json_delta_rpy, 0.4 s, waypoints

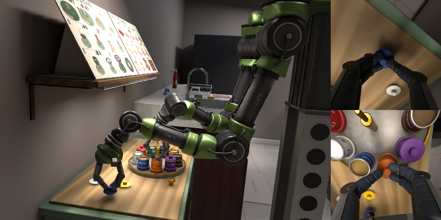R 478 84 95, -1 0 -100, -100 9 1, 11, tips 0 -14 144, 12 14 145, -12 14 146. L 596 311 55, 0 0 -100, 88 47 0, 5, tips 0 9 145, 12 -13 146, -12 -12 146. Base. Camera 294 1088 477, 15 -97 -18, -99 -16 5

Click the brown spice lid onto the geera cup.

{"right": {"position": {"x": 5.7, "y": -105.9, "z": 23.9}, "rotation": {"roll": 0.0, "pitch": -0.1, "yaw": -4.3}, "grip": 0.26, "thumb": {"thumb_x": 0.0, "thumb_y": -11.2, "thumb_z": 0.9}, "index": {"index_x": 0.0, "index_y": 10.9, "index_z": 1.2}, "middle": {"middle_x": 0.0, "middle_y": 10.8, "middle_z": 1.2}}, "left": {"position": {"x": -27.8, "y": -109.8, "z": 39.2}, "rotation": {"roll": -0.1, "pitch": 0.0, "yaw": 0.0}, "grip": 0.00, "thumb": {"thumb_x": 0.0, "thumb_y": -8.7, "thumb_z": -3.5}, "index": {"index_x": 0.0, "index_y": 7.8, "index_z": -2.8}, "middle": {"middle_x": 0.0, "middle_y": 6.5, "middle_z": -2.2}}, "base": {"forward": -0.2, "left": 0.0, "turn_left": 0.0}}
